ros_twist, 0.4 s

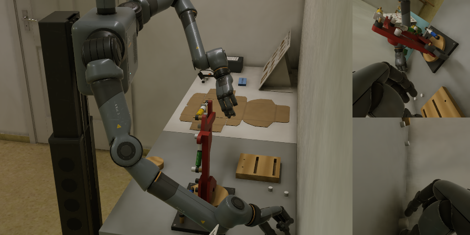R 627 -371 20, 66 -21 -72, 52 82 23, 11, tips 17 27 124, 25 66 125, 6 44 75, -13 40 66. L 480 113 222, 41 -8 -91, 11 99 -4, 30, tips 17 -23 123, 26 -70 125, 6 -70 124, -13 -40 66. Base. Camera 370 -1486 907, -6 91 -41, 100 6 -1

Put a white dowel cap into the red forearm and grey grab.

right_twist: {linear: {x: -0.003, y: 0.000, z: -0.002}, angular: {x: 0.00, y: 0.00, z: 0.00}}
right_gripper: {position: 0.003}
right_thumb: {thumb_x: -0.002, thumb_y: 0.017, thumb_z: 0.000}
right_index: {index_x: -0.003, index_y: -0.017, index_z: 0.000}
right_middle: {middle_x: 0.000, middle_y: 0.000, middle_z: 0.000}
right_ring: {ring_x: 0.000, ring_y: 0.000, ring_z: 0.000}
left_twist: {linear: {x: 0.000, y: 0.000, z: 0.000}, angular: {x: 0.00, y: 0.00, z: 0.00}}
left_gripper: {position: 0.030}
left_thumb: {thumb_x: 0.000, thumb_y: 0.000, thumb_z: 0.000}
left_index: {index_x: 0.000, index_y: 0.000, index_z: 0.000}
left_middle: {middle_x: 0.000, middle_y: 0.000, middle_z: 0.000}
left_ring: {ring_x: 0.000, ring_y: 0.000, ring_z: 0.000}
cmd_vel: {linear: {x: 0.000, y: 0.000}, angular: {z: 0.000}}
